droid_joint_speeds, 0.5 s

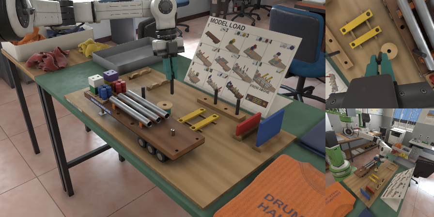R joints -37 76 89 84 -91 -86 81, 810 -125 165, -16 -22 -96, -79 61 -1, 11. Torso joints 446. Base. Camera -16 -606 606, 73 46 -51, 52 -85 -2

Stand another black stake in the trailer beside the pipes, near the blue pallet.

[-0.50, 0.04, 0.06, 0.77, -0.05, -0.18, 0.18, 1.00, 0.000, 0.000, 0.000, 0.000]
